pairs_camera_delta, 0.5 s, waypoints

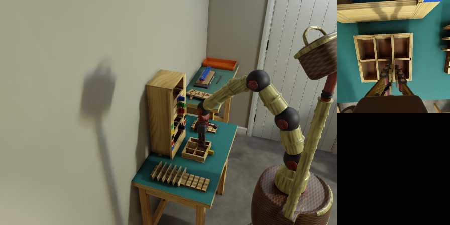R 219 205 1849, 3 83 56, 38 -52 76, 5. Base. Camera 1268, -3 -82 -56

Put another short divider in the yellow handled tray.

position x=+1 y=+12 z=+8 rotation rx=-0.1 ry=+0.2 rz=-0.2 grip=-5 | base forward=+0 left=+0 turn_left=+0.0
